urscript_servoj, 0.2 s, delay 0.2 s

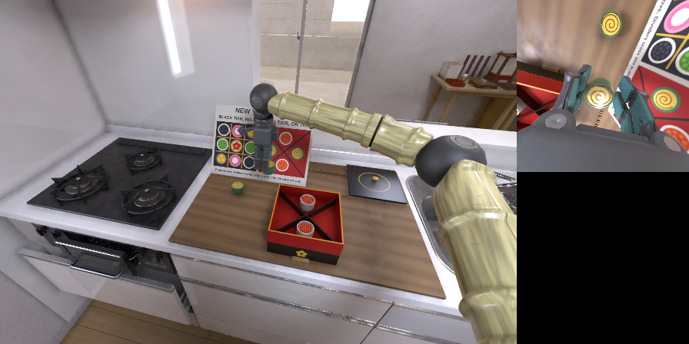R joints 93 17 92 81 93 94 -21, 817 80 172, 0 0 -100, 100 -8 0, 49. Torso joints 643. Base. Camera 136 11 654, 78 10 -61, 13 -99 0
servoj([1.6304, 0.2914, 1.6070, 1.4138, 1.6210, 1.6346, -0.3685])
rq_move(144)
set_torso([0.643])
set_base([0.000, 0.000, 0.0000])

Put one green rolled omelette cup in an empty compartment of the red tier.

servoj([1.6546, 0.3258, 1.6050, 1.4726, 1.6436, 1.6393, -0.0364])
rq_move(145)
set_base([0.000, 0.000, 0.0003])
